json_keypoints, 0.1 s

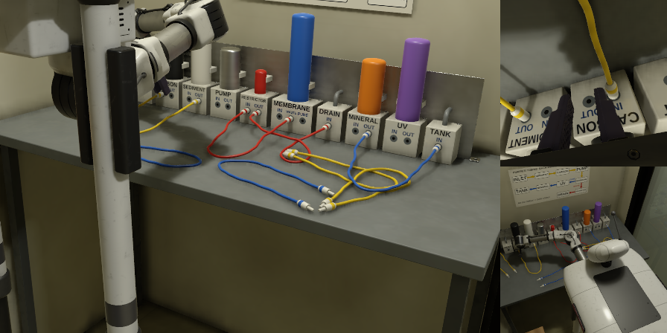R 842 339 67, 50 -5 -86, 9 100 -1, 25. Base. Camera -470 -717 479, 81 46 -36, 51 -86 4
{"arm": {"points": [782.3, 345.0, 170.5, 840.2, 316.5, 66.9, 844.4, 361.1, 66.6]}, "base": [0.0, 0.0, 0.000]}

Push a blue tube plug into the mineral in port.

{"arm": {"points": [758.5, 297.5, 174.3, 809.9, 256.9, 70.7, 823.1, 304.9, 70.4]}}
